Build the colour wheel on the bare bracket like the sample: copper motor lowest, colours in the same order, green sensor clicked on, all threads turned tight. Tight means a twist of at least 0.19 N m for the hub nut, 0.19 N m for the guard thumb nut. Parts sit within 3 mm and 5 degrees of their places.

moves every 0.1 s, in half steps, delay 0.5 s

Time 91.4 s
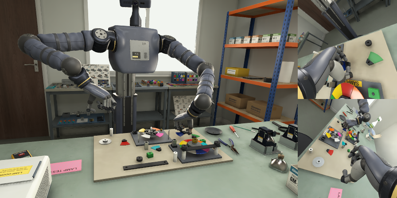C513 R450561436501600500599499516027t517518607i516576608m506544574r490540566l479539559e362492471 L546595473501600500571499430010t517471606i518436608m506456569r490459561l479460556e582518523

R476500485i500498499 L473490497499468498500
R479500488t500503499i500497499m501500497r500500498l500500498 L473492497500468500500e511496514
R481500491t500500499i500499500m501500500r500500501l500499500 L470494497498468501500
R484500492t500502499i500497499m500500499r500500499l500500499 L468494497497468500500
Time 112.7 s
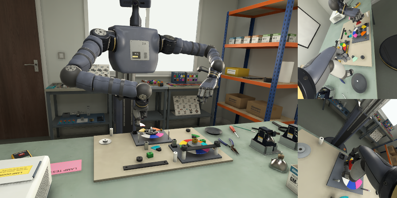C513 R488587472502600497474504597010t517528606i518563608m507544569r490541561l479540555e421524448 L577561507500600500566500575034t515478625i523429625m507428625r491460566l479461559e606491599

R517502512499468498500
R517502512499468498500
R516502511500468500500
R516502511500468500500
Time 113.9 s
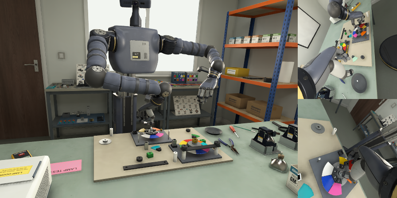C513 R498588479505600499420505559010t517528606i518563608m507544569r490541561l479540555e444524449 L577561507500600500566500575034t515478625i523429625m507428625r491460566l479461559e606492599

R510504507499476498500e527486500
R512506509500468500500e538476497
R510506507500468500500e536482501
R509506506500470500500
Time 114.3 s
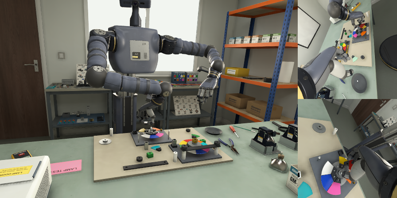C513 R498588479505600499419505558010t517528606i518563608m507544569r490541561l479540555e445524449 L577561507500600500566500575034t515478625i523429625m507428625r491460566l479461559e606492599

R508508507500470497500
R506508505500472497500
R505508504500476500500
R504508502500478500500
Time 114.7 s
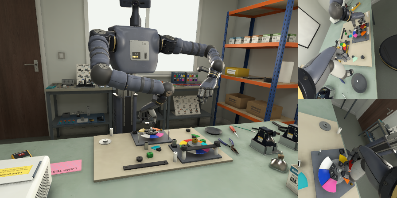C513 R500590481506600500408506540010t517528606i518563608m507544569r490541561l479540555e452521449 L577561507500600500566500575034t515478625i523429625m507428625r491460566l479461559e606492599

R502508503500480500500
R501508502500484500500
R500508500500488500500
R500508500500492500500
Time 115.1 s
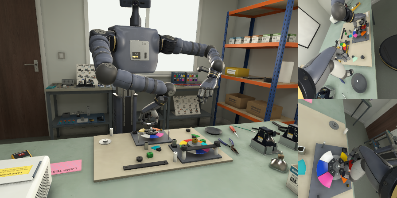C513 R502591482507600501403507522010t517528606i518563608m507544569r490541561l479540555e455521450 L577561507500600500566500575034t515478625i523429625m507428625r491460566l479461559e606491599

R500508500
hold
hold
hold
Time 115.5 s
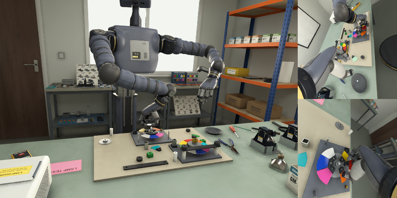C513 R502593482507600502400506507010t517528606i518563608m507544569r490541561l479540555e458521451 L577561507500600500566500575034t515478625i523429625m507428625r491460566l479461559e606491599

R498502501502500499500
R498504501504500499500
R498504501504500499500
R500502500504500499500
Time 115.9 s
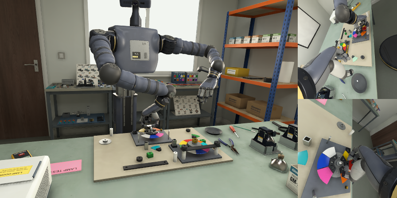C513 R502594482507600502400506506010t517528606i518563608m507544569r490541561l479540555e458521452 L577561507500600500566500575034t515478625i523429625m507428625r491460566l479461559e606491599

R500502500
hold
hold
hold
hold
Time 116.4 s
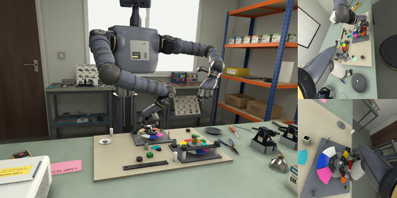C513 R502595482507600505400507506010t517528606i518563608m507544569r490541561l479540555e457521452 L577561507500600500566500575034t515478625i523429625m507428625r491460566l479461559e606491599

R498500501
R498504501
R500508500
R500508500
R500506500
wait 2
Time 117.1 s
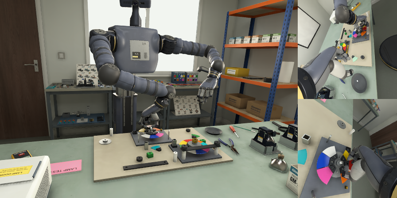C513 R502595483507600506400507506010t517528606i518563608m507544569r490541561l479540555e457522452 L577561507500600500566500575034t515478625i523429625m507428625r491460566l479461559e606491599

R500504500500502500500
R500506500500506500500t500501500i500498499
Ri500499500
Rt500499500i500501501
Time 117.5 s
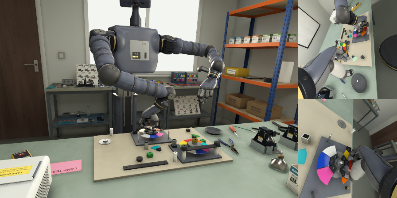C513 R502597483507600506400507506010t518528606i518563608m507544569r490541561l479540555e457522452 L577561507500600500566500575034t515478625i523429625m507428625r491460566l479461559e606491599

Rt500498500i500502501
Rt500496500i500504501
hold
Rt499498500
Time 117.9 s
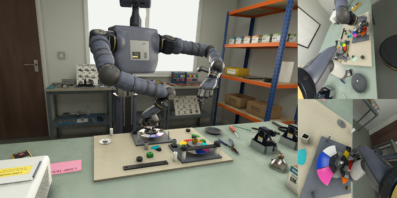C513 R502597483507600505401507508011t518528607i518563607m507544569r490541561l479540555e457523452 L577561507500600500566500575034t515478625i523429625m507428625r491460566l479461559e606491599

Ri499503501
R500500500t499498500i499503501
R500478500500502500500
R500456497500510500500i500501500
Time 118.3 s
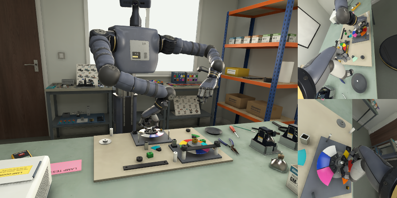C513 R502597483507600505401507508013t518525607i519564607m507544569r490541561l479540555e457523452 L577561507500600500566500575034t515478625i523429625m507428625r491460566l479461559e606491599

R506454481498540501500t500501500i500501500m500500502r500500502l500500502
R511464462498570504500m500500504
R519476439501584504500i499501500e474490485
R527486423501588504500t500501500m500500503r500500502l500500502
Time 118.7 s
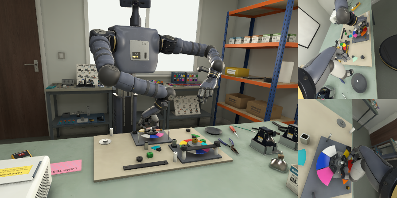C513 R502597483507600506401507508017t517524606i518567608m507544569r490541561l479540555e457523452 L577561507500600500566500575034t515478625i523429625m507428625r491460566l479461559e606491599

R529494419500590503500
R526500424500590503500r500500502
R523506431500590503500r500500502l500499501
R522510436501590502500m500500501e472506496
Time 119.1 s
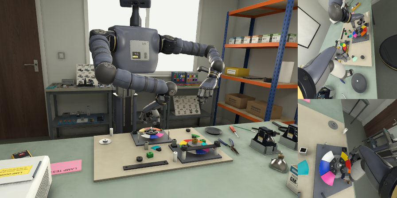C513 R504588479507600502407506536018t517523607i518569608m507544571r490541562l479540557e453520449 L577561507500600500566500575034t515478625i523429625m507428625r491460566l479461559e606491599

R518518444501590502500e468510497
R517528452501590502500e460518503
R513542463503586500500e456526508
R509552471503576500500e461528511
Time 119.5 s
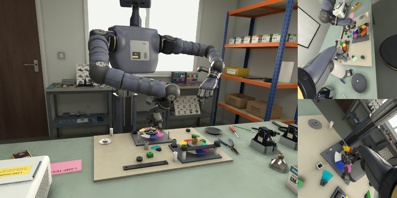C513 R510587460504600498458503590017t517524607i517569608m507544574r490541565l478540559e447520447 L577561507500600500566500575034t515478625i523429625m507428625r491460566l479461559e606491599

R505552484502556499500
R504546495499536498500
R500528500500518500500
hold
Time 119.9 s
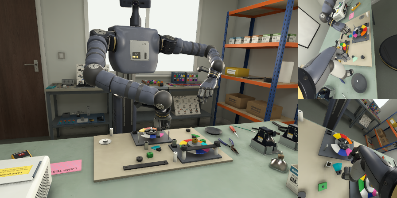C513 R514591449500600498516501599017t517524607i517569608m507544574r490541566l478539559e442522447 L577561507500600500566500575034t515478625i523429625m507428625r491460566l479461559e606491599

R501500502
hold
hold
hold
